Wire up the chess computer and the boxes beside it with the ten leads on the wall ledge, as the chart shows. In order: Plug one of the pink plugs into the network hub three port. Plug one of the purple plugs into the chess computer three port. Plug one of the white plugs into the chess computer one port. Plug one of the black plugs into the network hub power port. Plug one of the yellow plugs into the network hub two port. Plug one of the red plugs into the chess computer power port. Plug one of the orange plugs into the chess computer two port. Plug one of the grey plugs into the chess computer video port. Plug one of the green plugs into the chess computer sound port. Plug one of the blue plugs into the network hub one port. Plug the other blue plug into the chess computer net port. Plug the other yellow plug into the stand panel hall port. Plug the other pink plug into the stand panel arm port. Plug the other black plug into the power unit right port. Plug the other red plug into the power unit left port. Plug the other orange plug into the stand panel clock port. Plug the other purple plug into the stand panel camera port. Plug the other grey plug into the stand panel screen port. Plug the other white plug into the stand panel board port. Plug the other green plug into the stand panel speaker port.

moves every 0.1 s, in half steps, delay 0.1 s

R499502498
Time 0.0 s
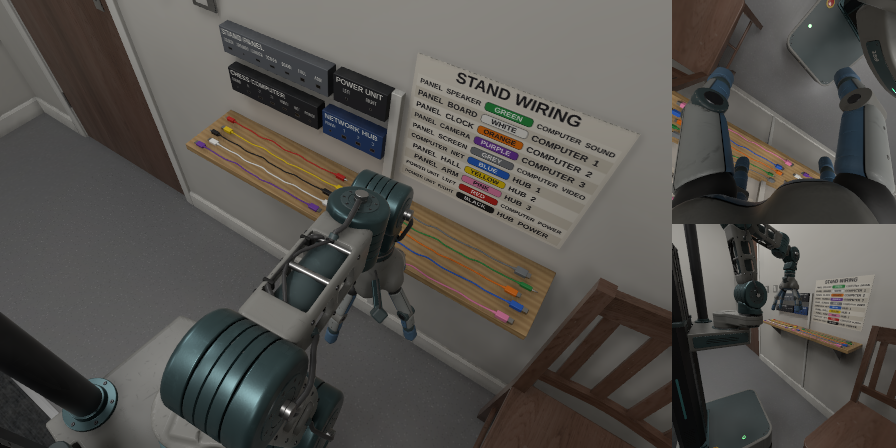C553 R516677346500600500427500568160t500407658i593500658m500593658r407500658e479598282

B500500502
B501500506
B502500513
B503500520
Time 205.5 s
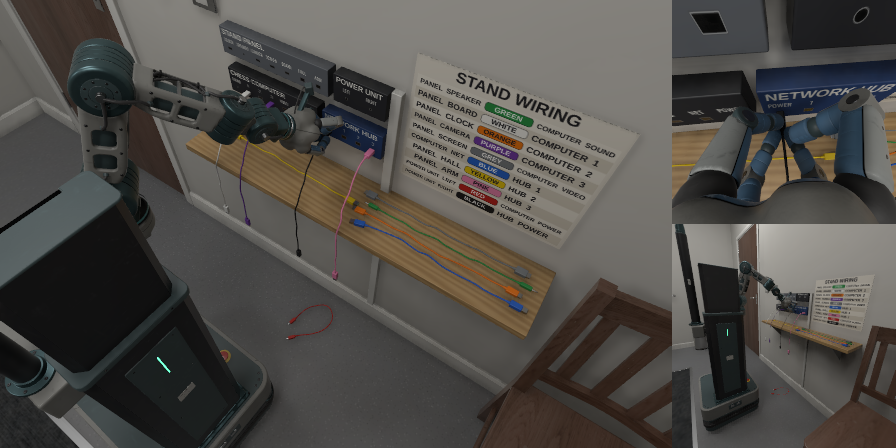C553 R495693470551565557523554419007t500486656i521500624m500512659r483500659e408611412

hold
hold
R507500512
R504500507
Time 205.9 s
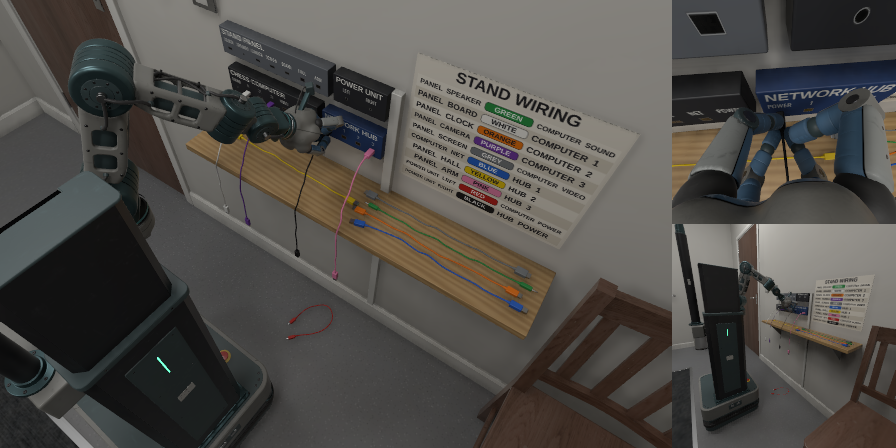C553 R495693470550565557523554419007t500486657i521500624m500512659r483500659e408611412

R502500506
R501500504
hold
hold
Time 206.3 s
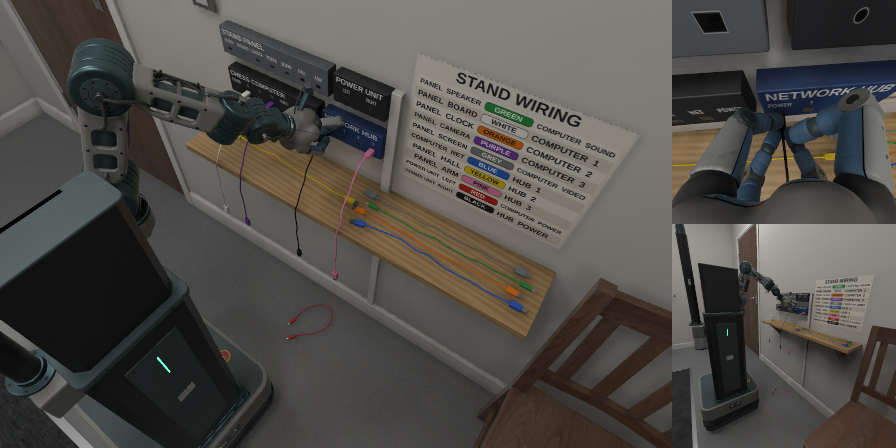C553 R495693470551564557523554419007t500486657i521500624m500512659r483500659e407611412

hold
R500500503
R498500501
R497500497
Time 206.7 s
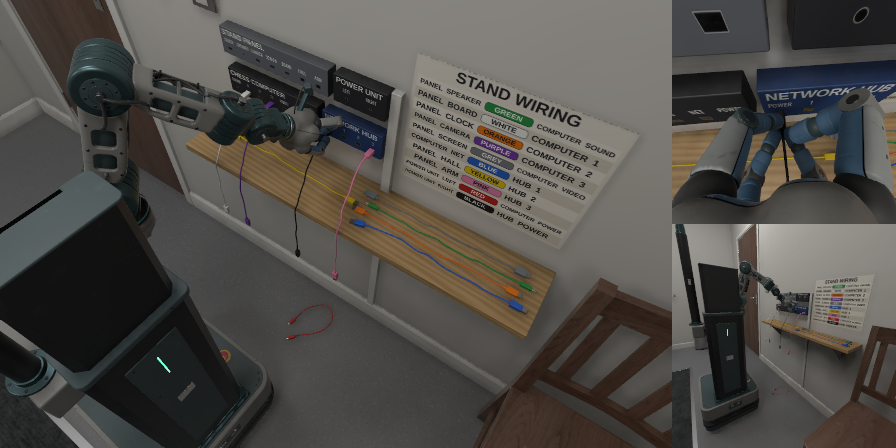C553 R495693470551564557524554419007t500486657i521500624m500512659r483500659e407611412

R496500495
hold
hold
hold
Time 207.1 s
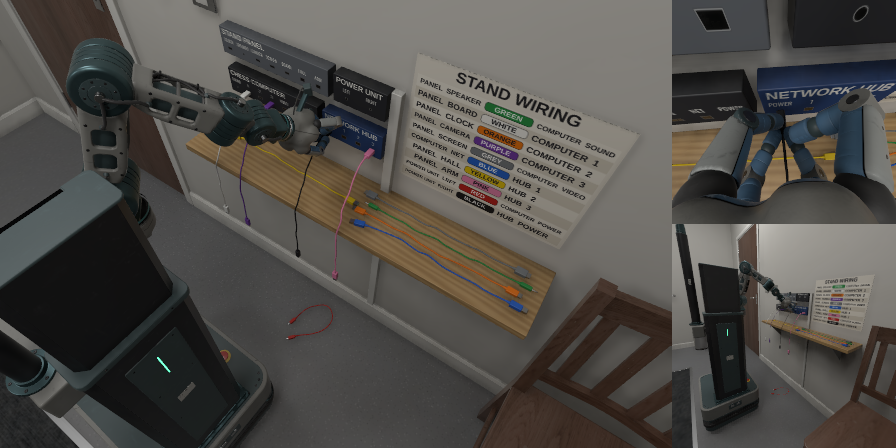C553 R495693470551564558524554419007t500486657i521500624m500512658r484500659e407611412

Rm500499499r504500498
Rm500506500r494500500
Rm500506500
Rm500506500r494500500
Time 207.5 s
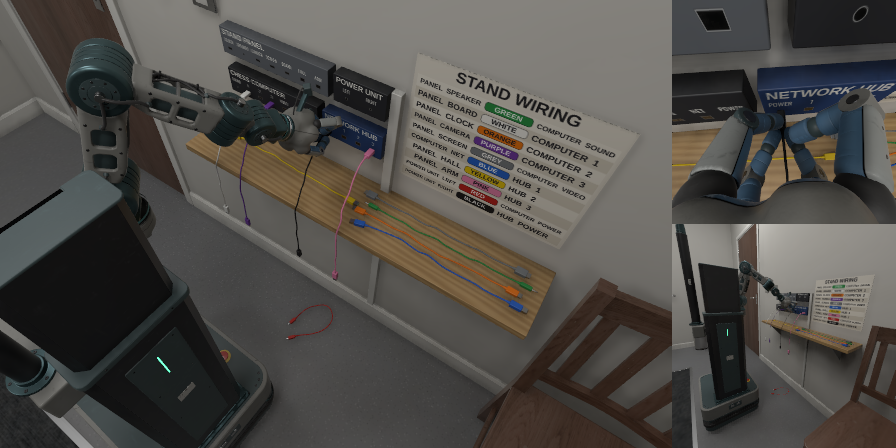C553 R495693469551564558524554419010t500486657i521500624m500515659r481500659e407611412

Rm500506500r494500500
Rm500506500r495500499
Rm500506499r497500499
Rm500505500
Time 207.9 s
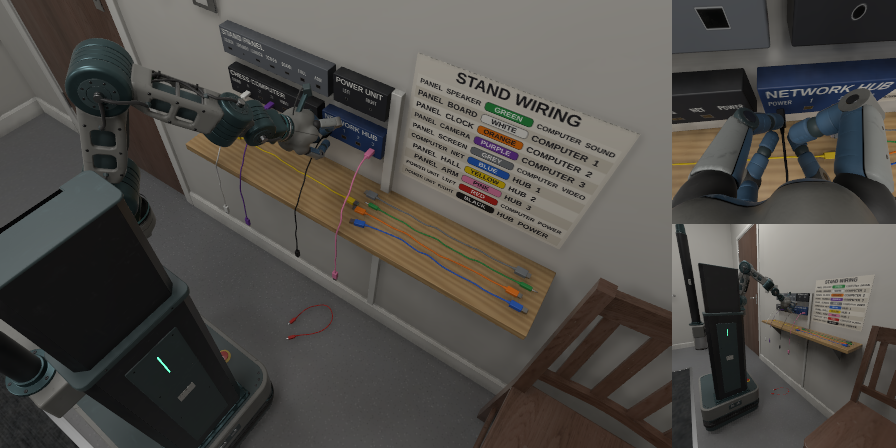C553 R495693469551564558524554419017t500486657i521500624m500522658r475500659e407611412

Rm500503500
hold
hold
hold
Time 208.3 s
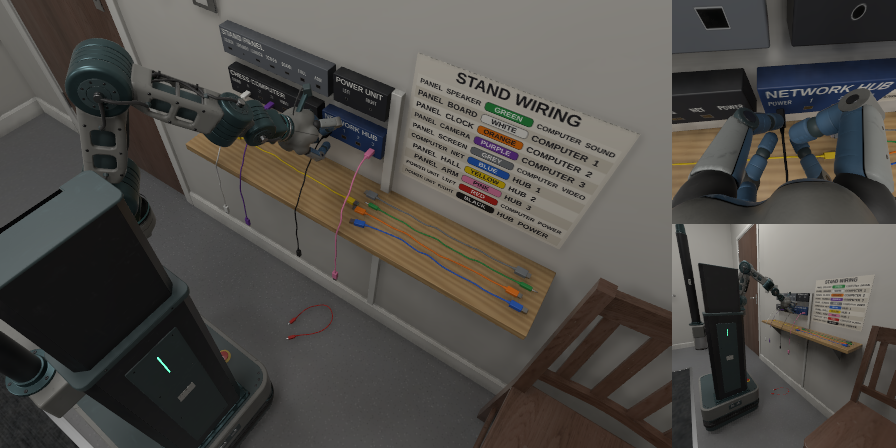C553 R495693469551564558524554419020t500486657i521500624m500525658r474500658e407611412

R496496495
R492492491
R485484479
R477480467
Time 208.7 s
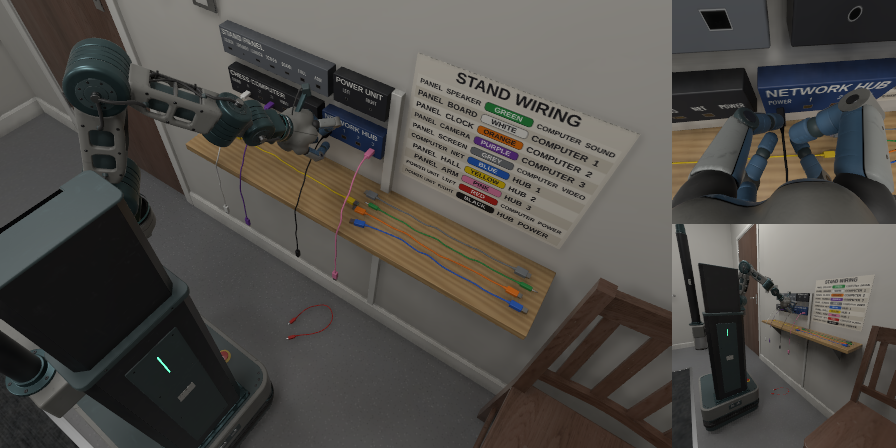C553 R493692468551564558524554419020t500486657i521500624m500525658r474500658e404610410

R477474457500508500500m500501499
R480476454497516503500r500500499
R490484456497526505500
R505494459495538507500
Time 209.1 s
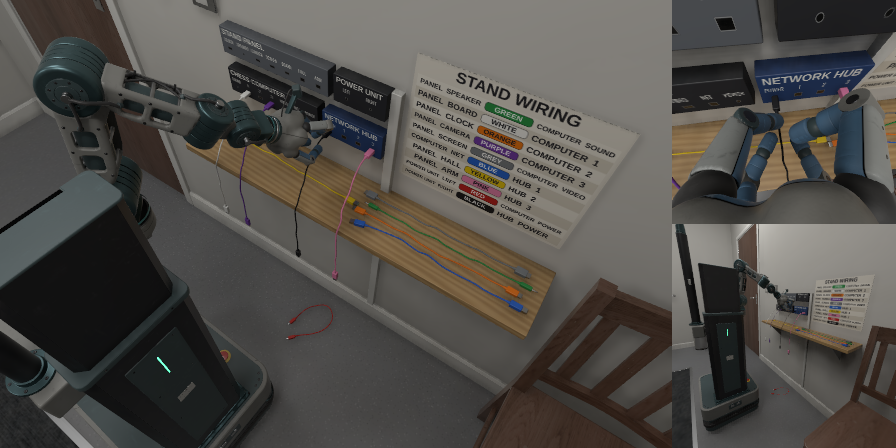C553 R489687460554564554519554418021t500486657i521500624m500526658r474500658e396608408

R519504466492546509500
R528508471493552511500
R532510473493556511500
R532512473495556509500
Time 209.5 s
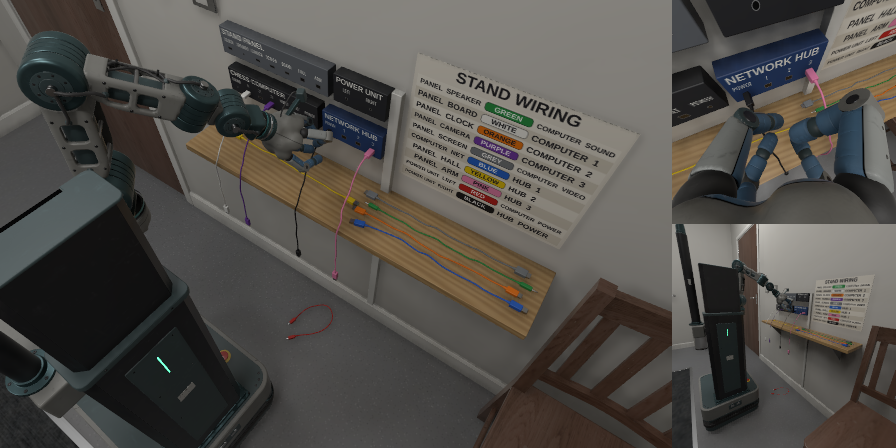C553 R494688450564571530484550415021t500486657i521500624m500526657r474500657e391608415

R532518479496554511500
R533526480496552511500
R532540489497546513500
R530554496499540511500
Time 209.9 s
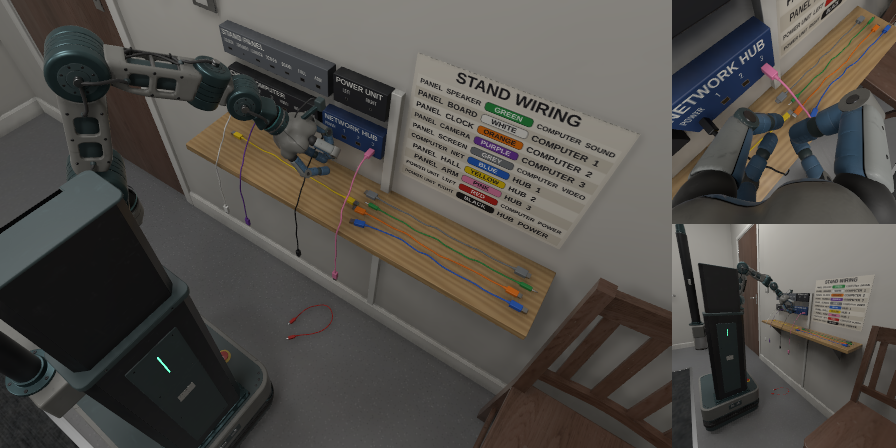C553 R500692445565576506452546425021t500486657i521500624m500526657r474500657e396610421

R529570504499536511500
R527578511500530513500
R523574512501526510500
R519562507501522507500
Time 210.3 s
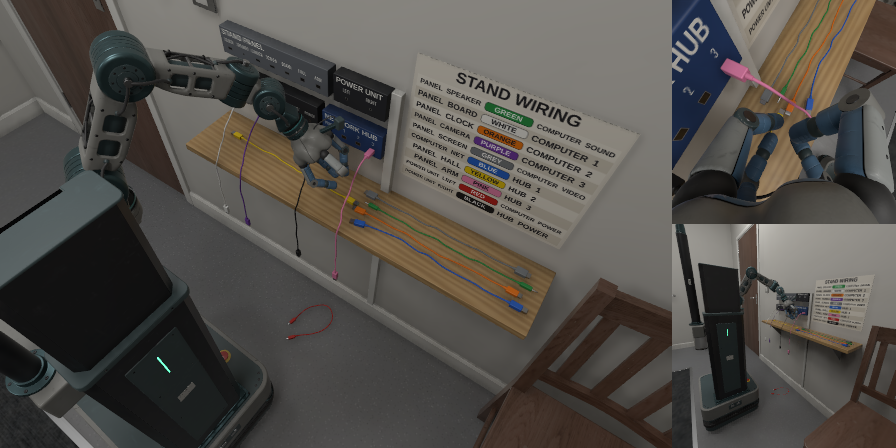C553 R506708445555583488428540443021t500486657i521500624m500526657r474500657e413621432

R514544507502514506500
R507528505503508503500e526516507
R503512500501504502500
R500504500
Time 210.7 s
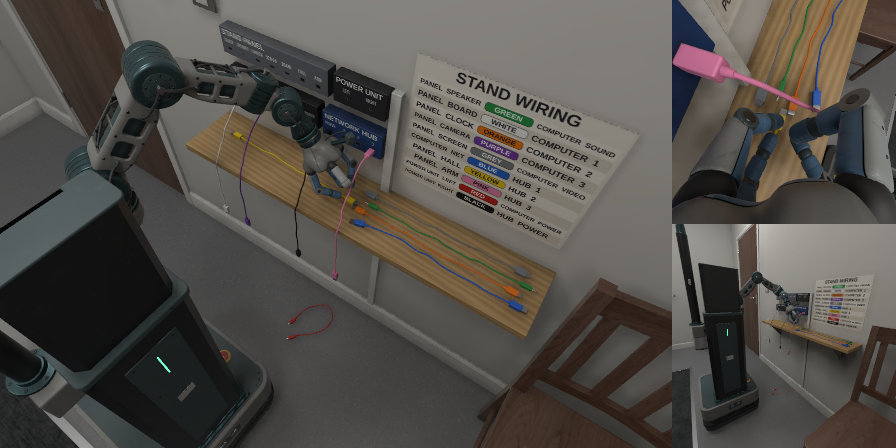C553 R509716446551585484422538450021t500486657i521500624m500526657r474500657e418625435

hold
R500500500
hold
hold
R507506502499506496500
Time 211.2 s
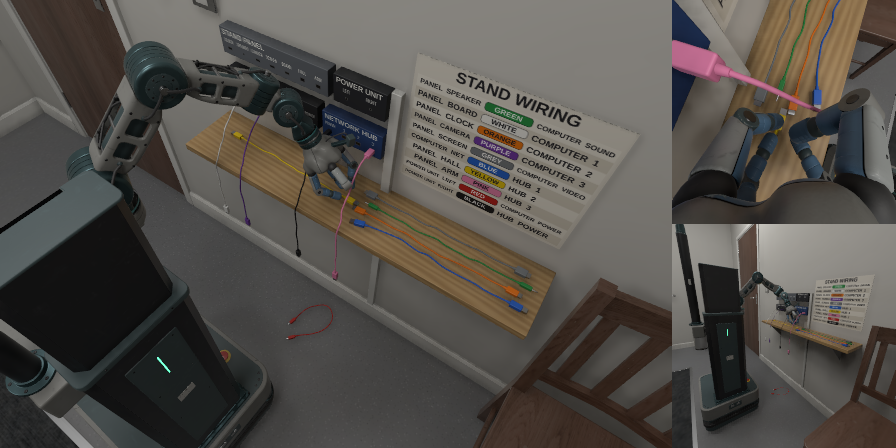C553 R509717446550585484421537451021t500486657i521500624m500526657r474500657e419625434

R515514503498512494500
R521522506496514493500
R521528503497516490500
R517528502496512493500
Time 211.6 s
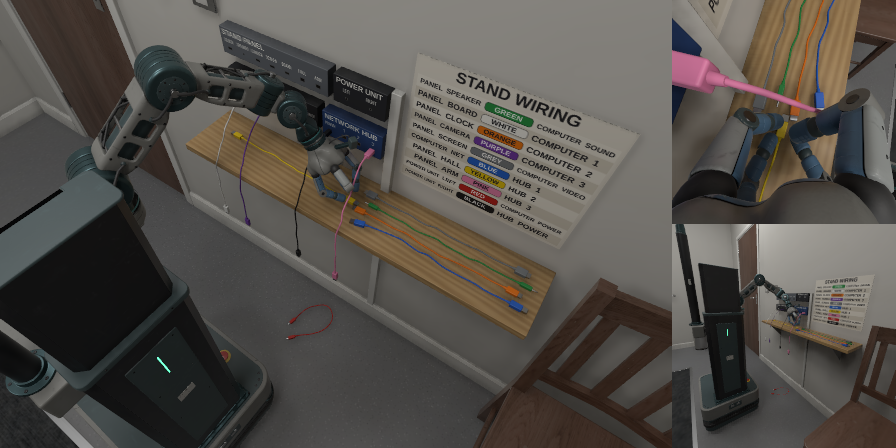C553 R512720446552582478419540457021t500486657i521500624m500526657r474500657e422629438

R510524499
R506518498
R502514499
R500510500
